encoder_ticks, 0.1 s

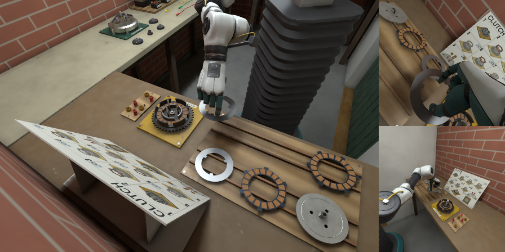R joints 3 56 104 40 -67 28, 464 -496 126, 0 0 -100, 97 -25 0, 28, tips 17 13 125, 22 77 125, 6 35 76, -9 33 67, -20 32 66. Torso joints 424. Base. Camera 903 -588 558, -65 0 -76, 7 100 -6
2082,2685,3227,2509,1286,2364,28,17,13,125,22,77,125,6,35,76,-9,33,67,-20,32,66,424,0,0,2048

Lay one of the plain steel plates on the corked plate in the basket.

2037,2725,3230,2462,1291,2504,60,16,-9,123,22,98,124,6,35,76,-9,33,68,-18,33,66,424,0,0,2048
